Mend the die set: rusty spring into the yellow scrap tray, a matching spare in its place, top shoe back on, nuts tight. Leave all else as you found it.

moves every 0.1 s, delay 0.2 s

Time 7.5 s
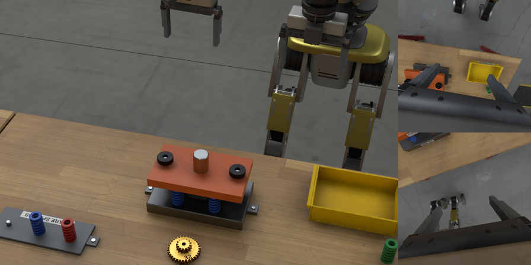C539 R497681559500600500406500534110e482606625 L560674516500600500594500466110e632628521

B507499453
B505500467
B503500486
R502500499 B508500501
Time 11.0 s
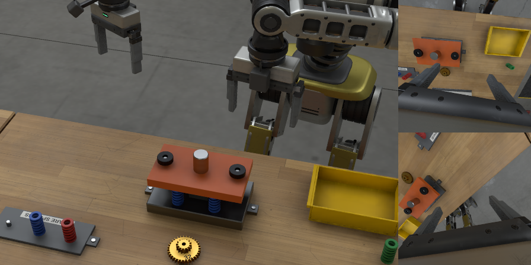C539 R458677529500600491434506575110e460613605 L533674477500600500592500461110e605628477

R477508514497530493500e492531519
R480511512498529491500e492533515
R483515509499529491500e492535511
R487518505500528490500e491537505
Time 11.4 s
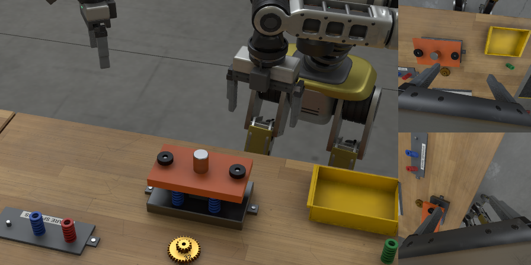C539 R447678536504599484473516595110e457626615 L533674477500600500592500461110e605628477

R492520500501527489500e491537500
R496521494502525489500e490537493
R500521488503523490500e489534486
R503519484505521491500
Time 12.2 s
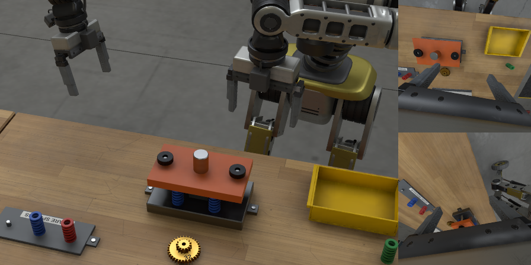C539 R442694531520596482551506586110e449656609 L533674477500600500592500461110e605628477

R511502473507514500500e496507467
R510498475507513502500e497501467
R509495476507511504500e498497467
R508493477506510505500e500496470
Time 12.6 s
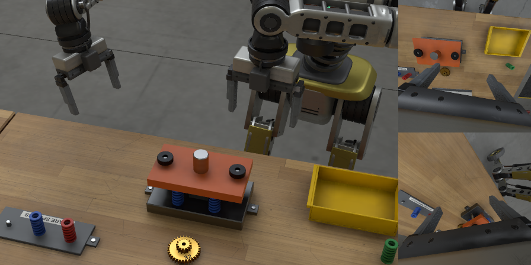C539 R447697519520597489569494572110e446662594 L533674477500600500592500461110e605627477

R507492480505510506500e501494473
R506491483504509506500e501490478
R505490485503508506500e502492479
R503490488503507506500e502491483
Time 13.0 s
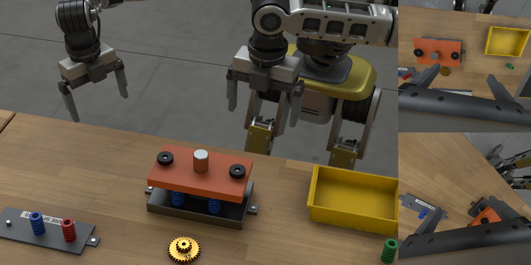C539 R450694509511599496581493559110e446660581 L533674477500600500592500461110e605627477

R503493491502506505500
R502494493501504504500
R501496495501502502500
R500498498500501501500
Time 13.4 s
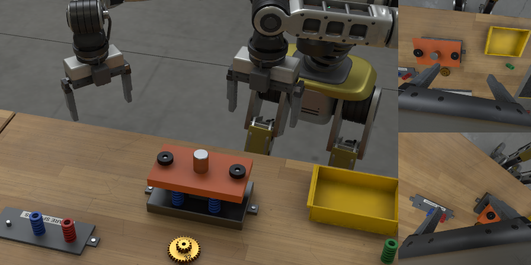C539 R452690504502600499587498549110e447656573 L533674477500600500592500461110e605628477

hold
hold
hold
R503503498500516500495 L496510501500509500490
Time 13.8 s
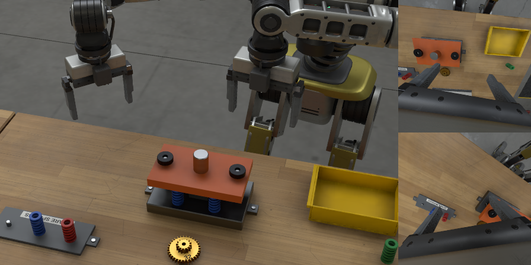C539 R452689503500600500588500547110e448655571 L533674477500600500592500461110e605628477

R506505496500533500488 L492522501500519500471
R507506495500542500500 L487535501500529500500
R508507495500548500493 L484543502500536500479
R508507494500550500500e501500496 L483547503500540500500
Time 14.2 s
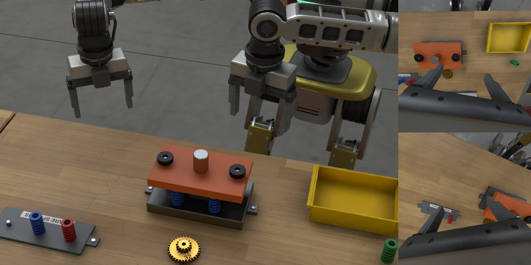C539 R454690501500600500599500516098e448656570 L531680477500600500583500444081e602633476

R508507494500550500492 L484548503500541500497
R508507494500551500500 L489545502500538500500
R508507494500551500493 L494539501500533501500
R508506495500551500500 L498529500500521501500
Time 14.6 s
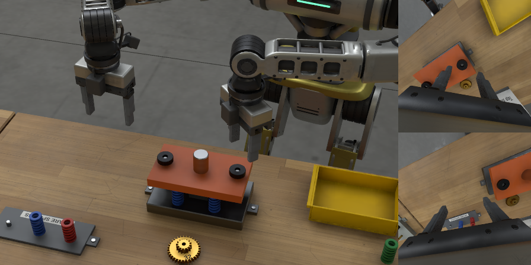C539 R457693499500600500588500452083e448657569 L525699478500600500543500410058e596642476

R509507495500551500493 L500519500500509500500
R509507494500550500500 L500509500500503500500
R508507494500550500493
R507507495500551500500
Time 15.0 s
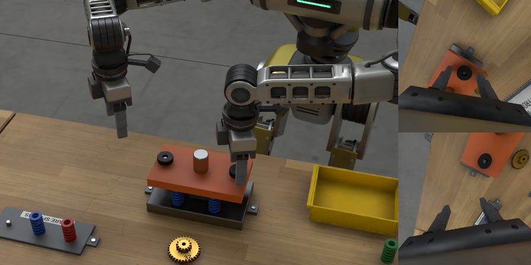C539 R461697497500600500520500402069e449659565 L523713479500600500510500400058e595651475

R508507495500550500496 L500500500
R507506495500542500500
R505504496500532500500
R503502498500518500500
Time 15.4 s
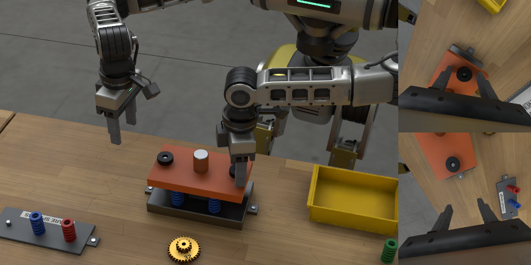C539 R465700494500600500448500415058e451661562 L523713478500600500510500400058e595651475

R501501500500506500500
hold
hold
L500500500500500500460
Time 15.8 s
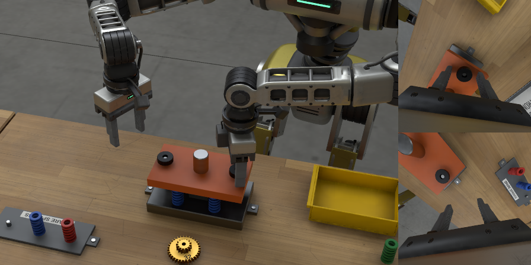C539 R466700493500600500430500429058e451662562 L523713478500600500510500400058e595651475

L500500500500500500460
L500500500500500500460
L500500500500500500490
L500500500500496500490
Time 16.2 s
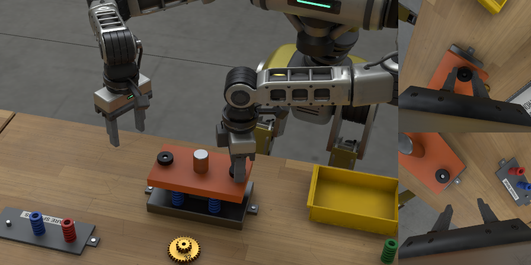C539 R466700494500600500430500429058e451662562 L523713479500600500510500400033e595651475

L500500499500476500490
L500500499500454500500
L500500499499444500500
L500500499499442500500
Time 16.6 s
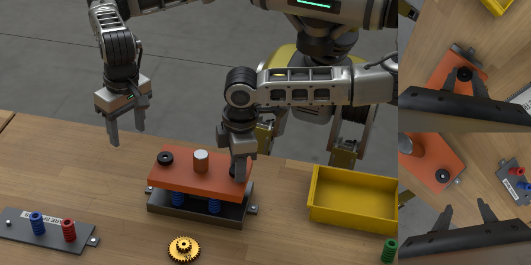C539 R466700494500600500430500429058e451662562 L523713479500600500524500403033e595651475

L500500499500443500500
L500500499500443500500
L501500499500443500500e500494500
L501500499500443500500
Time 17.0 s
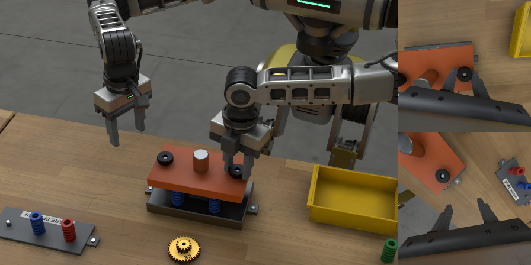C539 R466700494500600500430500429058e451662562 L523713479500600500589500455033e595650475

L501500499500443499500
L501500499500443499500
L501500499500443500500
L501500499500442500500
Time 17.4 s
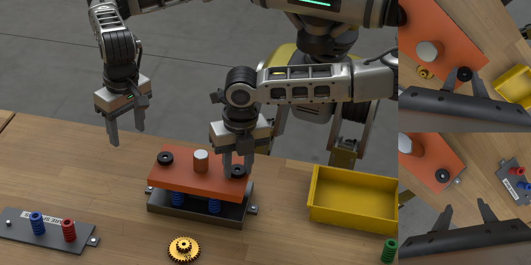C539 R466701494500600500430500429058e451661562 L523713479500600500588500548033e595648476

L501500499500442499500
L501500499500443499500e498493502
L501500499500443500500
L501500500500443500500
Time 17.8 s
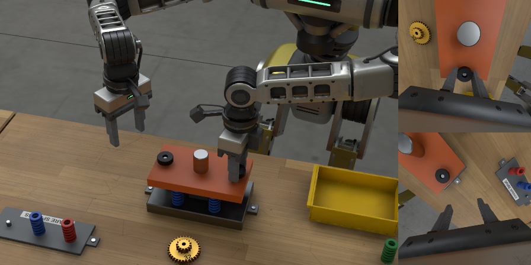C539 R466700494500600500430500429058e451661562 L523713479500600500530500596033e594647476

L501500500500443500500
L501500500501443500500
L501500500501443500500
L501500500500443500500
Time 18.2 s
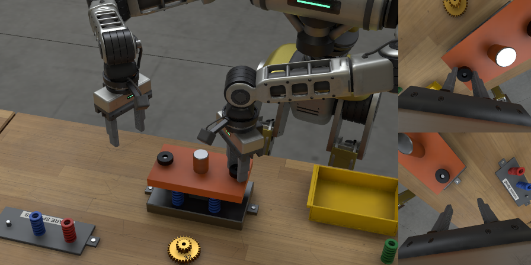C539 R466700493500600500430500429058e451662562 L523713478500600500446500584033e594644476

L501500500500443500500
L501500500500443500500e498492502
L501500500500443500500
L501500500500443500500
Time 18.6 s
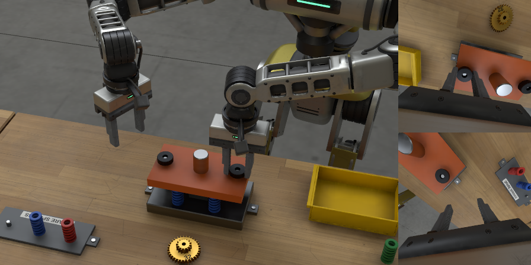C539 R466700494500600500430500429058e451662562 L523713478500600500400500503033e593642477

L501500500500443500500
L501500500500446500500
L500500500500459500500
L500500500500473500500
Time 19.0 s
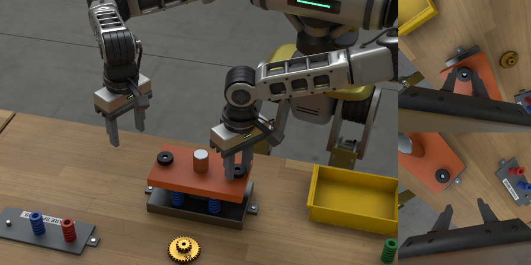C539 R466700494500600500430500429058e451662562 L523712478500600500425500433033e593639478

L500500500500479500500
L500500500500481500500
L500500501500482500500e493480509
L500500501500483500500e484461521
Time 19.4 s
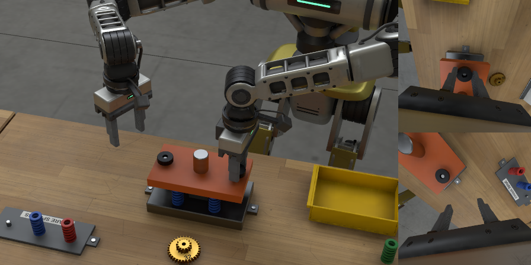C539 R466700494500600500430500429058e451662562 L523712479500600500466500406033e593638478

L500500500500489500500e488470518
hold
hold
hold
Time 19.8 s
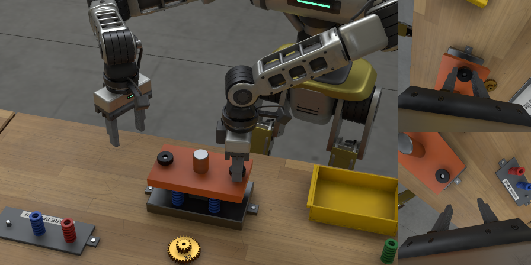C539 R466701494500600500430500429058e451662562 L523712479500600500489500401033e588627484

L500500500500500500525
hold
hold
hold
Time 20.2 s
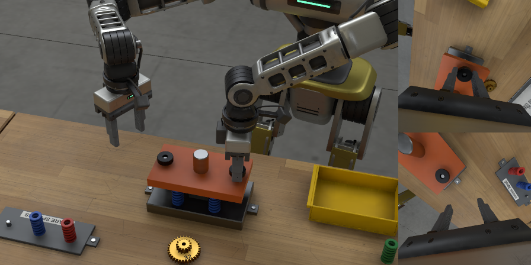C539 R466700494500600500430500429058e451662562 L523712479500600500489500401034e588627484

L500500500500506500500
L500500500500528500500
L500500500500549500500
L501500499500557500500
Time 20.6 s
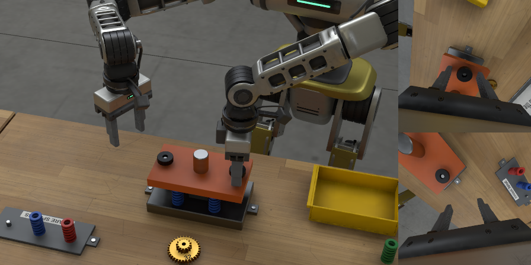C539 R466700494500600500430500429058e451662562 L523712479500600500486500401058e588627484

L500500499500559500500
L500500500500559500500
L500500500500559500500
L500500500500559500500
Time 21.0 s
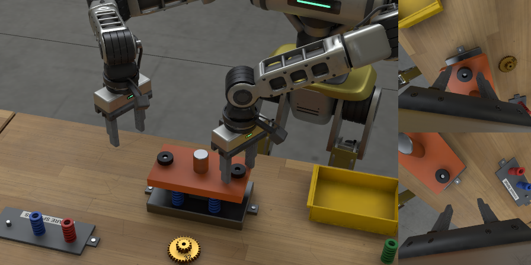C539 R466700493500600500430500429058e451662562 L523712478500600500418500442058e591632481

L500500500500559500500
L500500500500559500500e502507497
L500500500500559500500
L500500500500559500500
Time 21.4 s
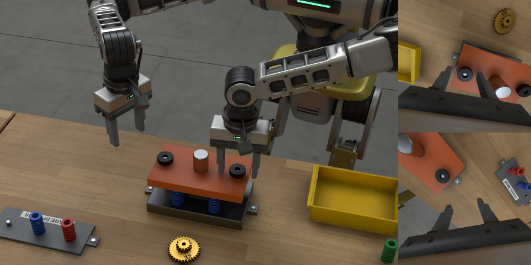C539 R466700493500600500430500429058e451662562 L523712478500600500408500539058e592637479

L500500500500559501500
L500500500500559500500
L500500500500559500500
L500500500500559500500e501504499
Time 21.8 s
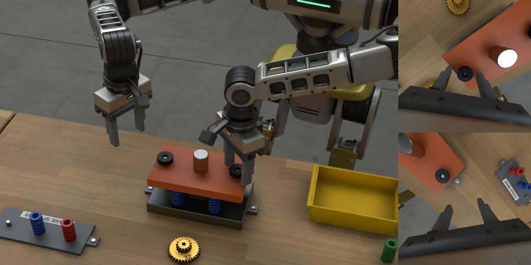C539 R466700493500600500430500429058e451662562 L523712478500600500473500596058e593640477

Re499496502 L500501500500559500500
L499500500500559500500
L500500500500559500500
L501500500500559500500
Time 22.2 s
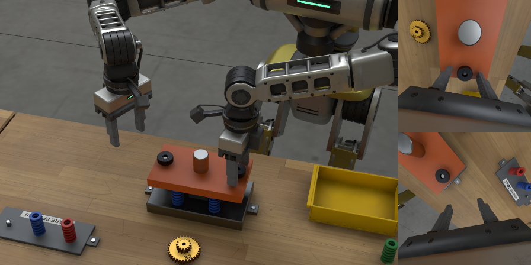C539 R466700494500600500430500429058e451660562 L523712478500600500559500581058e594643477

L500500500500559500500
L500500500500559500500
L500500500500553500460
L500500500500531500460
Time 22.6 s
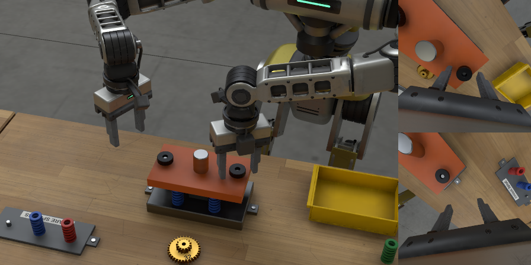C539 R466700494500600500430500429058e451660562 L523712478500600500600500504058e594645476

L500500500500510500460
L501500499500502499467
L501500499500494499500
L501500499500472500500
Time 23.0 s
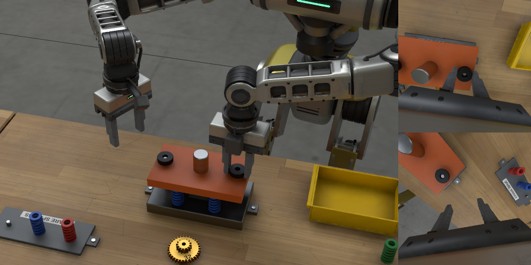C539 R466700494500600500430500429058e451660562 L523712479499600500594500466033e594646476

L501500499500451500500e499493501
L501500499500442499500
L501500499500440499500
L501500499500440500500
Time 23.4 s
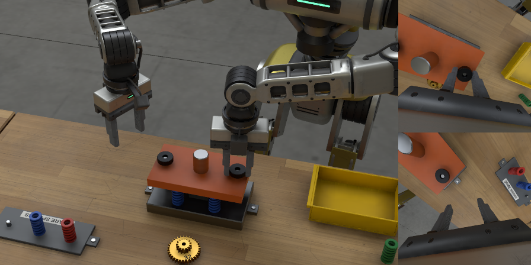C539 R466700494500600500430500429058e451660562 L523712479500600500600500503033e594645476

L501500500500440500500
L501500499500439499500
L501500500500440499500e497491503
L501500500500440499500
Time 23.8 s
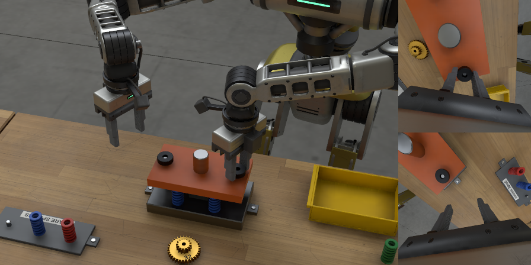C539 R466701494500600500430500429058e451660562 L523712479499600500550500586033e594642477

L501500500500440499500
L501500500500440500500
L501500500500440500500
L501500500500441500500
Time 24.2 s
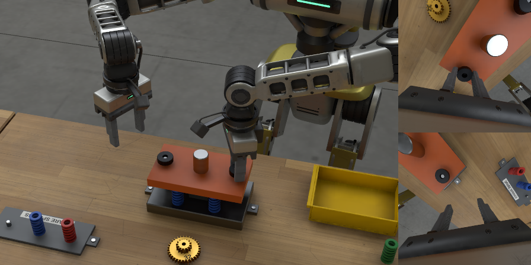C539 R466701494500600500430500429058e451661562 L523712479500600500474500596033e593640478

L501500500500441500500e497489504
L501500500501441500500
L501500500501441500500
L501500500500440500500
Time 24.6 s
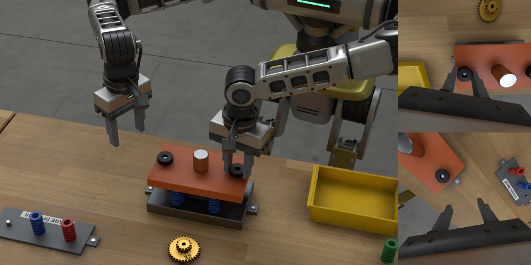C539 R466700493500600500430500429058e451660562 L523712479500600500408500539033e592636479

L501500500500440500500
L501500500500441500500
L501500500500441500500
L501500500500441500500e495487508
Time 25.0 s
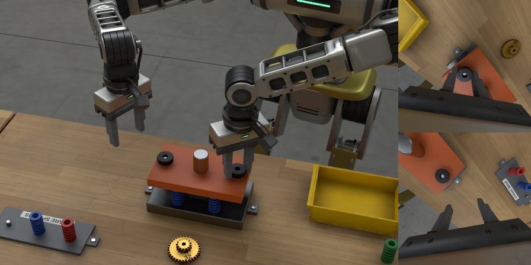C539 R466701494500600500430500429058e451660562 L523712479500600500418500442033e590631481

L501500500500446500500
L501500500500468500500
hold
L501500500500499500500
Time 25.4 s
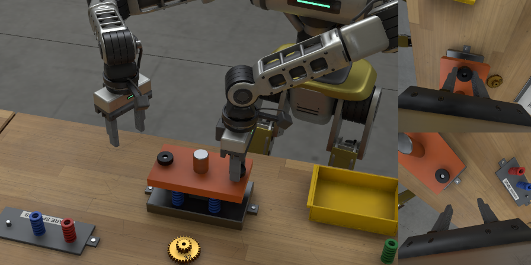C539 R466701494500600500430500429058e451661562 L523712479500600500480500402033e589627483

hold
L501500500500500499525
hold
hold
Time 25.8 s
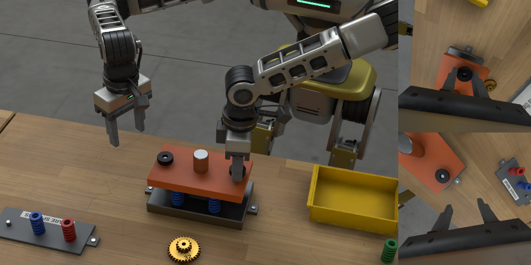C539 R466700493500600500430500429058e451661562 L523712479500600500489500401035e588627484

hold
L499500500500506500500
L499500500500528500500
L500500499500549501500
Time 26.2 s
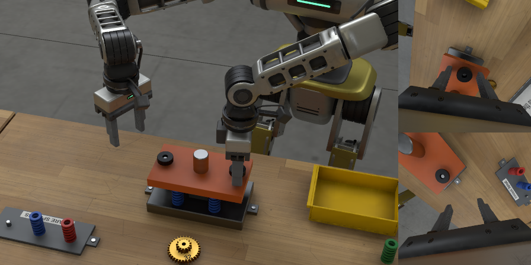C539 R466700493500600500430500429058e451661562 L523712479500600500488500401058e588627484

L500500499500557501500
L500500500500559500500
L500500501500559499500
L500500500500559500500
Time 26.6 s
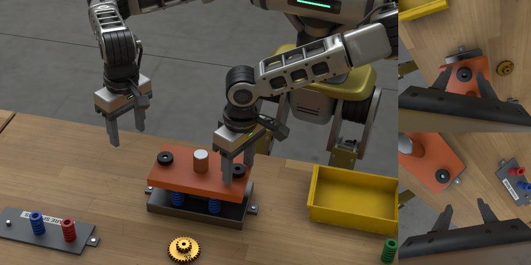C539 R466700493500600500430500429058e451661562 L523712478500600500425500433058e590630481

L500500500500559500500
L500500500500559500500
L500500500500559500500
L500500500500559500500e502505498
